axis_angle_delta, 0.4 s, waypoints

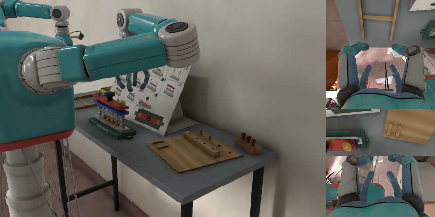R 327 -193 221, 0 0 -100, -72 -69 0, 49, tips 0 -31 123, 32 0 123, 0 31 123, -31 0 124. L 334 367 219, 0 -1 -100, 70 -71 0, 67, tips 0 40 123, 40 0 123, 0 -40 123, -41 0 123. Base. Camera -266 -1102 506, 59 74 -32, 78 -62 -1

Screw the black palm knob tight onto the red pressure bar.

done
